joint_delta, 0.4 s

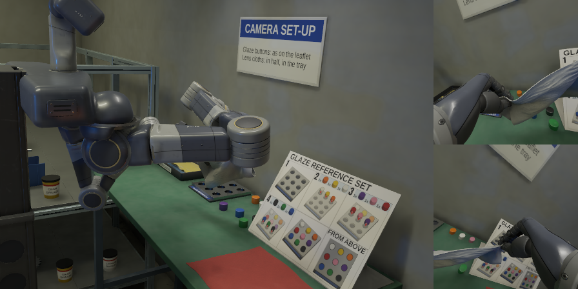R joints 29 97 -77 108 43 -88 82, 545 -64 306, 37 4 -93, 93 -9 36, 0, tips 14 46 124, 25 49 125, 6 52 127, -10 43 56, -22 42 51. L joints 11 20 -36 122 -20 -81 59, 519 104 204, 53 -28 -80, -80 -48 -36, 0, tips 15 -42 125, 25 -49 125, 6 -50 125, -10 -43 56, -22 -42 51. Torso joints 608. Base. Camera -177 -1061 627, 51 82 -26, 85 -52 6

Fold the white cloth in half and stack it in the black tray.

R565453467547491545491500t507542473i491478488m498477484r500500500l501499501 L538557478487599443375500t507454471i490523488m497520487r500500500l501501500 B500500500
